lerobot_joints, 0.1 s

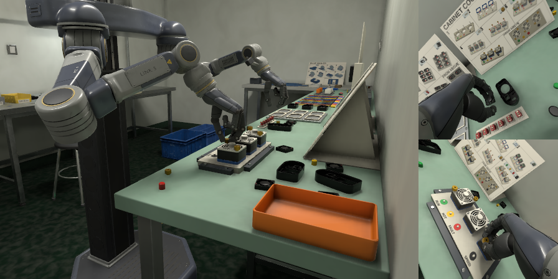R joints 46 65 -78 114 51 -80 32, 460 -94 68, -1 0 -100, 88 47 -1, 7, tips 13 36 123, 24 58 125, 6 58 125, -10 40 62, -21 40 56. L joints 90 74 -76 106 71 -71 12, 449 405 99, 0 0 -100, -100 0 0, 22, tips 16 -28 125, 24 -65 125, 6 -65 125, -10 -40 66, -22 -40 59. Torso joints 477. Base. Camera 775 -791 267, -45 85 -26, 88 47 0
{"right_j1.pos": 45.5, "right_j2.pos": 64.6, "right_j3.pos": -77.5, "right_j4.pos": 114.2, "right_j5.pos": 50.7, "right_j6.pos": -79.8, "right_j7.pos": 32.3, "right_grip.pos": 7, "right_thumb_x.pos": 13.1, "right_thumb_y.pos": 36.1, "right_thumb_z.pos": 123.3, "right_index_x.pos": 23.9, "right_index_y.pos": 57.6, "right_index_z.pos": 125.0, "right_middle_x.pos": 6.2, "right_middle_y.pos": 57.7, "right_middle_z.pos": 124.5, "right_ring_x.pos": -10.2, "right_ring_y.pos": 40.3, "right_ring_z.pos": 62.0, "right_little_x.pos": -21.1, "right_little_y.pos": 40.1, "right_little_z.pos": 56.1, "left_j1.pos": 90.3, "left_j2.pos": 74.4, "left_j3.pos": -75.7, "left_j4.pos": 106.0, "left_j5.pos": 70.9, "left_j6.pos": -71.1, "left_j7.pos": 12.1, "left_grip.pos": 23, "left_thumb_x.pos": 15.6, "left_thumb_y.pos": -28.1, "left_thumb_z.pos": 124.7, "left_index_x.pos": 23.7, "left_index_y.pos": -65.4, "left_index_z.pos": 125.3, "left_middle_x.pos": 6.3, "left_middle_y.pos": -65.4, "left_middle_z.pos": 124.8, "left_ring_x.pos": -9.8, "left_ring_y.pos": -40.2, "left_ring_z.pos": 66.1, "left_little_x.pos": -21.6, "left_little_y.pos": -39.6, "left_little_z.pos": 59.4, "t1.pos": 476.8, "forward.pos": 0.0, "left.pos": 0.0, "turn_left.pos": 0.0}

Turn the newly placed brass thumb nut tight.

{"right_j1.pos": 36.6, "right_j2.pos": 64.0, "right_j3.pos": -77.6, "right_j4.pos": 115.9, "right_j5.pos": 36.4, "right_j6.pos": -95.3, "right_j7.pos": 60.2, "right_grip.pos": 0, "right_thumb_x.pos": 18.1, "right_thumb_y.pos": 55.5, "right_thumb_z.pos": 115.9, "right_index_x.pos": 21.9, "right_index_y.pos": 48.4, "right_index_z.pos": 121.8, "right_middle_x.pos": 6.0, "right_middle_y.pos": 49.1, "right_middle_z.pos": 120.8, "right_ring_x.pos": -10.2, "right_ring_y.pos": 40.8, "right_ring_z.pos": 59.3, "right_little_x.pos": -21.1, "right_little_y.pos": 40.0, "right_little_z.pos": 54.7, "left_j1.pos": 90.3, "left_j2.pos": 74.4, "left_j3.pos": -75.8, "left_j4.pos": 106.0, "left_j5.pos": 70.9, "left_j6.pos": -71.1, "left_j7.pos": 12.1, "left_grip.pos": 23, "left_thumb_x.pos": 15.5, "left_thumb_y.pos": -28.2, "left_thumb_z.pos": 124.7, "left_index_x.pos": 23.7, "left_index_y.pos": -65.3, "left_index_z.pos": 125.3, "left_middle_x.pos": 6.3, "left_middle_y.pos": -65.6, "left_middle_z.pos": 124.9, "left_ring_x.pos": -9.8, "left_ring_y.pos": -40.1, "left_ring_z.pos": 65.6, "left_little_x.pos": -21.0, "left_little_y.pos": -39.6, "left_little_z.pos": 58.9, "t1.pos": 476.7, "forward.pos": -0.1, "left.pos": 0.1, "turn_left.pos": 0.0}
